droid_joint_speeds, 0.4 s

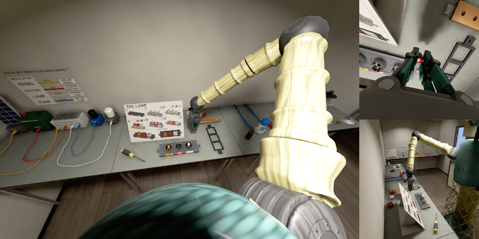R joints 127 43 17 116 -81 -40 -115, 631 -353 111, 1 -1 -100, -24 -97 1, 13. Torso joints 807. Base. Head -22 46. Camera 125 -31 806, 64 -26 -72, -37 -93 0

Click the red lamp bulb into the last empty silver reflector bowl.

[-0.03, -0.32, 0.11, 0.31, -0.23, 0.11, 0.67, 1.00, 0.001, 0.000, 0.000, 0.000, 0.00, 0.00]
